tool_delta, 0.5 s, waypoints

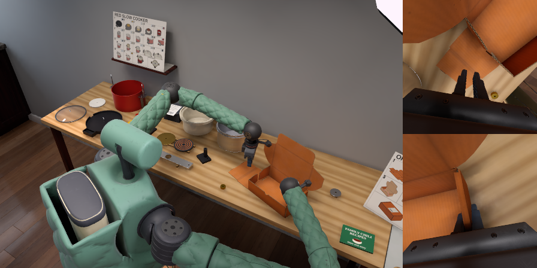R 431 1265 1056, 35 89 29, 63 0 -77, 9. L 224 1196 1280, 0 100 0, -30 0 -95, 16. Base. Camera 1289, -1 62 79, 100 2 0

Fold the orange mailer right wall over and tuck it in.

R494499511501500500498 L428456540500500405484 B500500500
